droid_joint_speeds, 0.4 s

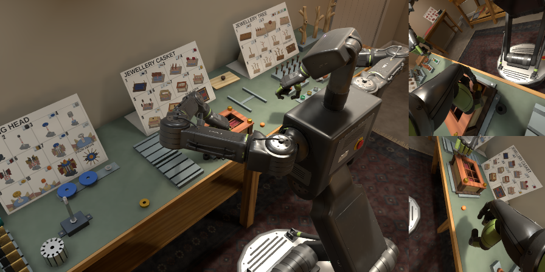R joints 92 89 -100 126 94 -46 -16, 371 -287 128, 2 0 -100, 66 75 1, 16, tips 17 25 107, 17 69 108, 7 43 74, -10 40 66, -22 39 60. L joints 92 33 -109 90 130 -64 -84, 417 84 80, 0 2 -100, 59 81 2, 8, tips 17 -31 107, 19 -61 108, 6 -45 63, -10 -43 56, -22 -42 51. Torso joints 399. Base. Camera -391 886 1125, 56 -50 -67, -67 -74 -1

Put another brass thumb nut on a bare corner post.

[0.01, 0.00, 0.01, 0.01, 0.00, -0.01, 0.01, 0.83, 0.000, 0.000, 0.000, 0.000, 0.000, 0.000, 0.000, 0.000, 0.000, 0.000, 0.000, 0.000, 0.000, 0.000, 0.000, -0.01, -0.63, -0.03, -0.54, -0.13, -1.11, -1.55, 1.00, 0.000, 0.000, 0.000, 0.000, 0.000, 0.000, 0.000, 0.000, 0.000, 0.000, 0.000, 0.000, 0.000, 0.000, 0.000, -0.003, 0.000, 0.000, 0.000]
